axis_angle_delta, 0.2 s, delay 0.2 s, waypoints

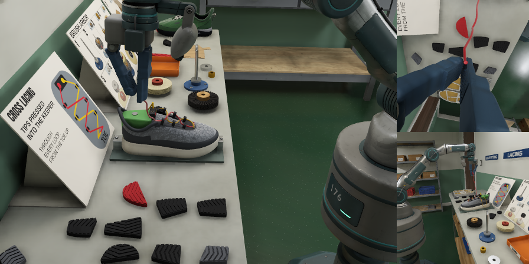R 718 -44 1139, 9 6 -99, -90 43 -6, 2. Base. Camera 849 650 1502, -29 -79 -54, -94 34 2

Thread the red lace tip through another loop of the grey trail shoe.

position: 0.6 3.8 -7.6; rotation: 0.05 -0.94 -0.33 1.6; gripper: 0.0
base: 0.0 0.0 0.0
